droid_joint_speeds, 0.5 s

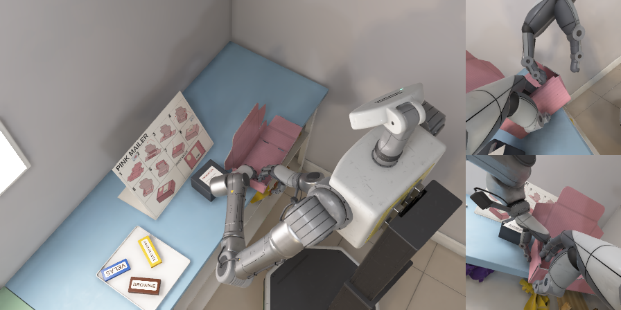R joints 1 20 -71 105 -46 -62 90, 399 20 854, 30 22 -93, 95 0 31, 51, tips 13 18 134, 26 86 135, 7 83 135, -11 84 131. L joints 14 27 -43 99 63 -52 -48, 473 49 800, 3 -20 -98, -14 97 -20, 4, tips 17 -43 133, 25 -64 134, 7 -62 133, -11 -60 128. Torso joints 891. Base. Camera -158 733 2527, 38 -36 -85, -68 -74 1

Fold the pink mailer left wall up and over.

[0.00, 0.00, 0.00, 0.00, 0.01, 0.00, 0.00, 0.54, 0.000, 0.000, 0.000, -0.002, -0.008, 0.000, 0.000, 0.000, 0.000, 0.000, 0.000, 0.000, 0.00, 0.00, 0.00, -0.01, 0.00, 0.00, 0.00, 0.92, 0.005, 0.044, 0.016, 0.005, -0.030, 0.009, 0.000, -0.017, 0.005, 0.000, -0.008, 0.002, 0.000, 0.000, 0.000, 0.000]
